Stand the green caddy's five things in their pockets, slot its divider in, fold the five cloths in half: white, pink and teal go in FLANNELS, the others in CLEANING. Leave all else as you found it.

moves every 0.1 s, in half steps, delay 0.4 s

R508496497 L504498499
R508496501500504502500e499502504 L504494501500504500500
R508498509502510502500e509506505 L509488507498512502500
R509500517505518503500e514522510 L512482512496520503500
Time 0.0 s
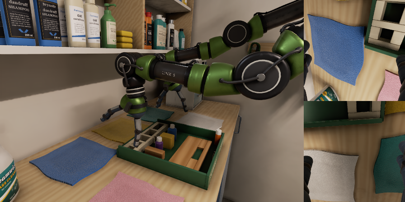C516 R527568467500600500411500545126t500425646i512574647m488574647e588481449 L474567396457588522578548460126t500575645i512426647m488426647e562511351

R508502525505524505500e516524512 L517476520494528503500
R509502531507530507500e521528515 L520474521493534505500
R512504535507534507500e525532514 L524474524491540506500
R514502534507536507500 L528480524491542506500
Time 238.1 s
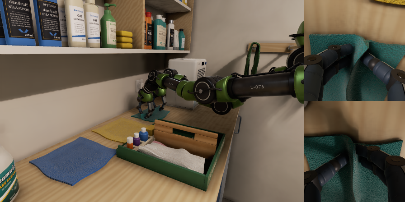C516 R513590530500600500592500461012t500483646i512509647m488517647e597566479 L493590495500600500414500550011t500517646i512491647m488487648e557533414

Rt500510496i500492496m500492498 Lt500497499i500503499m500504499
Rt500514494i500489494m500489496 Lt500492497i500506497m500508498
Rm500490497 L501504496t500487495i500509495m500511496
Lt500486494i500510494m500512495
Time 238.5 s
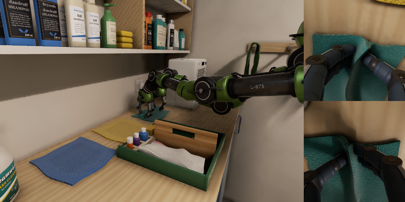C516 R513591530500600500592500461009t500484645i512505647m488517646e597566479 L493590495500600500414500550009t500518646i512495648m488488647e557533415

L501504494i500509495
Li500509496
R502504498 L503504493
Lt500489496
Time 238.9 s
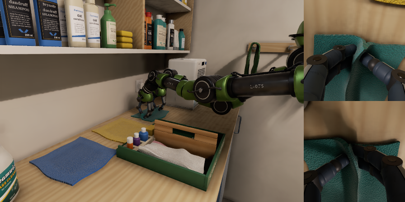C516 R513591531500600500592500461004t500486644i512505646m488510644e597566479 L493591495500600500414500550004t500515645i512496646m488492646e557533415

L501506494
hold
hold
R502506498
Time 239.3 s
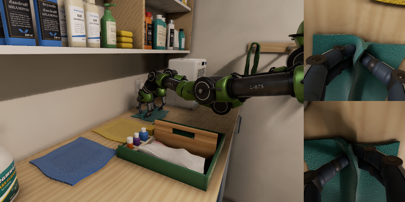C516 R513591531500600500592500461004t500486644i512505646m488510645e597566479 L493591495500600500414500550003t500515644i512496646m488493645e557534414

hold
hold
hold
hold
hold
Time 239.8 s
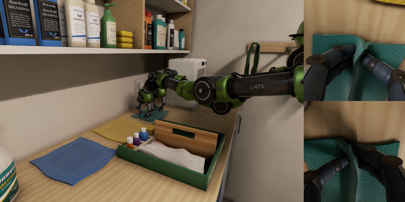C516 R513591530500600500592500461004t500486644i512504646m488510644e597566479 L493591495500600500414500550003t500515644i512496646m488493645e557533415

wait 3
R502500498 L503500493
R502492498500498500500 L503492493
R502482498500498502500 L503482493500498502500
R502472498 L501472494
R502462498503500506500 L503464493503498506500
R502458498503500508500 L503460493503500506500
R504458497504500510500 L505460493505500507500
R504460497504500510500 L505458493506500509500
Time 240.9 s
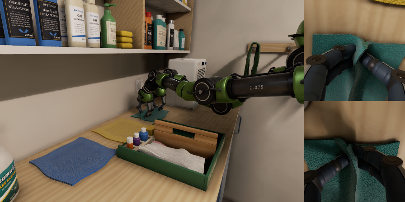C516 R513590531500600500592500462004t500486644i512504646m488510645e597566479 L493589495500600500413500550002t500514644i512496646m488494645e557535414

R506460497506498511500 L505460493506500513500
R507460495506498513500 L505460493508500513500
R509462494506498515500 L507462493508500515500
R509462492506500515500 L509462491508500513500
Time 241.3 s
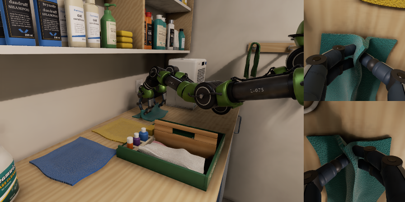C516 R513583530495600502592505462003t500486644i512504646m488510645e597566479 L493583495496600502413496550002t500514644i512496646m488495645e559540413

R509460492506500515500 L511462490506500515500
R511462492506500513500 L513462490506498513500
R515462492504498514500 L516462487506498513500
R517464489504498512500 L518464487508498511500
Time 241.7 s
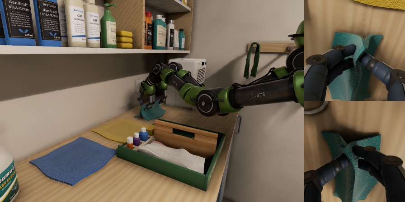C516 R514577530488599505592513463003t500486644i512504646m488510644e599568478 L493577494488599507414487549002t500514645i512496646m488495645e562547411

R518464489504498510500 L518464485506498509500
R518466487503500508500 L520468485
R520468487 L522468484503498504500
R522470486501500504500 L524472484
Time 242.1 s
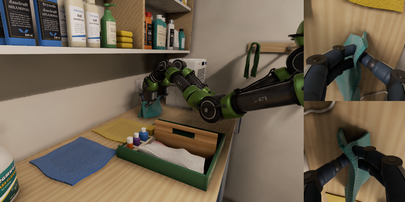C516 R515571529480598508591522464003t500486644i512504646m488510644e601570478 L495570493481598511415478548002t500514645i512496646m488495645e564552410

R524472484500498502500 L525472482
R525474482 L525472480500498502500
R525474482 L527474479
R525476482 L527476479
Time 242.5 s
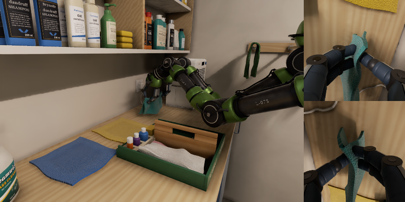C516 R518565528475596510590526465003t500486644i512504646m488510644e602572477 L499565491477597513415474547002t500514645i512496646m488495645e566555409

R523476482500498498500 L527476479500496500500
R523476482 L527478479500496498500
R521478482499498496500 L525478480497496496500
R520480485499498496500 L523482480
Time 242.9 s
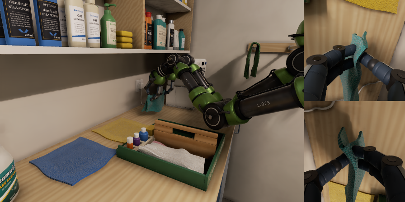C516 R522561525474596510590527465003t500486644i512504646m488510644e603572477 L503561488476596513415473546002t500514645i512496646m488495645e568557409

R516486487499498496500 L520484483497498496500
R513488490 L514490488
L509492491500498498500
hold
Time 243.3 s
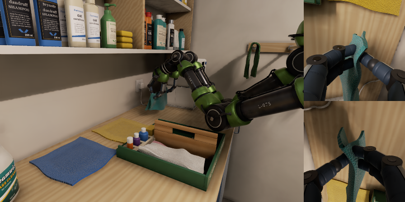C516 R526557522476597509591526466003t500486644i512504646m488510644e603572477 L508557485477597512414474544002t500514645i512496646m488495645e570558409

hold
hold
hold
hold
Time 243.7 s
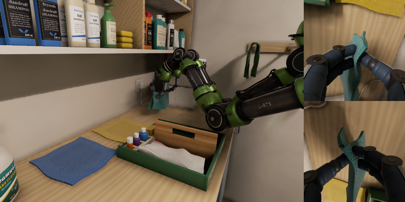C516 R528556521477597509591525467003t500486644i512504646m488510644e603572478 L509556484478597511414476544002t500514645i512496646m488495645e570558409

hold
hold
hold
L501500496
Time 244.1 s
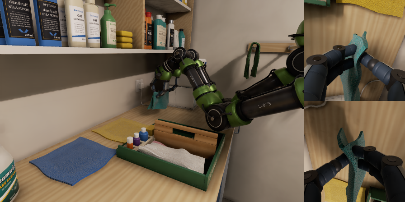C516 R528556521477597508591525467003t500486644i512504646m488510644e603572478 L509556484478597511413476544002t500514645i512496646m488495645e570558409

Re502494500 Le500494498
hold
Re506490497 Le499488496
Re507492495 Le501488496
R502500498e509488494 Le501486494
Re509488492 Le501486494
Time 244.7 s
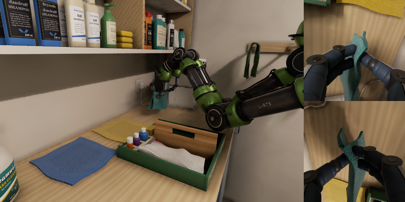C516 R528556521477597508591525467003t500486644i512504646m488510644e603571477 L509556484478597511413476544002t500514645i512496646m488495645e570557409

Re511486492 L500500498e503484493
Re511482492 Le503482491
R502498498500500500500e515480490 Le502480489
Re515478490 Le504478489
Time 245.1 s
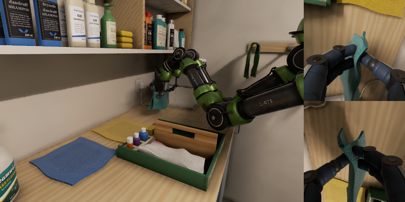C516 R528556521477597508591524467003t500486644i512504646m488510644e604570476 L509556484478597511413476544002t500514645i512496646m488495645e571556408

Re517476489 Le504476489
R501500496e518476487 Le504474487
Re518474487 Le506472487
Re518472487 Le506470487
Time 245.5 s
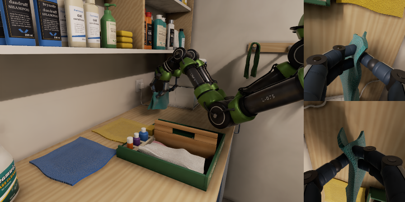C516 R528556521477597508591524467003t500486644i512504646m488510644e607567475 L509556484478597511413476544002t500514645i512496646m488495645e572553406

Re520470487 Le506468487
R502498498e520466487 L501500496500500500500e506466487
Re520464487 Le506464487
Re520464487 Le506464487
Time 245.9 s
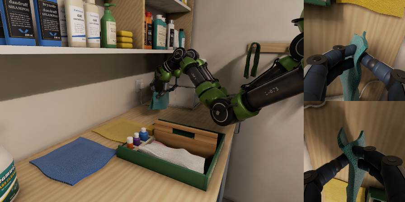C516 R528556521477597508591524467003t500486644i512504646m488510644e610563472 L509556484478597511413476544002t500514645i512496646m488495645e573549404

Re520464487 Le506464487
Re518462487 Le506462487
Re518460487 Le506460487
Re518458487 Le506458487
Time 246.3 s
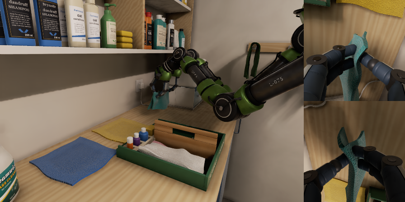C516 R528556521477597508591524467003t500486644i512504646m488510644e614557470 L509556484479597510413476544002t500514645i512496646m488495645e574543401

Re518458487 Le504456489
Re517458489 Le504456489
Re515458490 Le504456489
Re515456490 Le505456491
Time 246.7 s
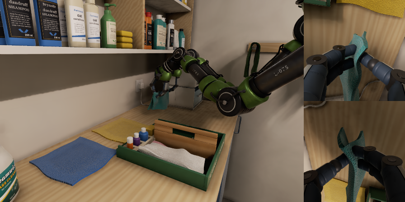C516 R528556521477597508591524467003t500486644i512504646m488510644e617551467 L509556484479597511413476544002t500514645i512496646m488495645e576537399

Re515456490 Le503454491
Re513454490 L501498496e503454491
Re513454492 Le503452493
Re511452492 Le503452493
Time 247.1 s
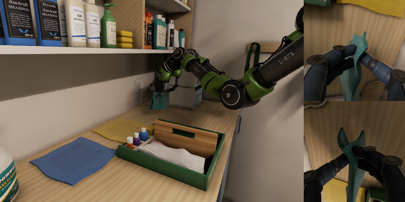C516 R528556521477597508591524467003t500486644i512504646m488510644e620544465 L509556484479597511413476544002t500514645i512496646m488495645e577530397

Re511452492 Le501450494
Re511452492 Le501450496
Re509452494 Le501450496
Re507452495 Le500450498
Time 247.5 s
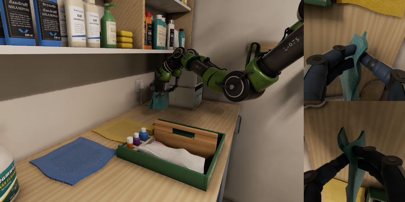C516 R528556521477597508591524467003t500486644i512504646m488510644e623537463 L509556484479597511413476544002t500514645i512496646m488495645e578523395

Re507452495 Le500448498
Re505450495 Le498446500
Re506448497 Le498444500
R502496498e504448497 Le498442502
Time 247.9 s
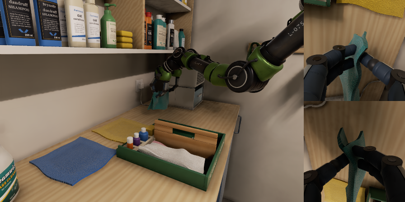C516 R528556521477597508591524467003t500486644i512504646m488510644e625529462 L509556484479597511413476544002t500514645i512496646m488495645e578515394

Re502452498 L501496496e496448503
Re502458500 Le497452505
Re500464500 Le497458505
Re498468500 Le495462505
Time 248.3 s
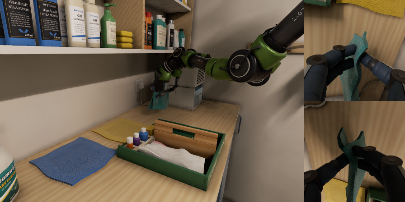C516 R528556521477597508591524467003t500486644i512504646m488510644e626520461 L509556484479597511413476544002t500514645i512496646m488495645e578506394

R502496498e498470502 Le495466505
Re498474502 Le495468505
Re496476503 Le495472505
hold
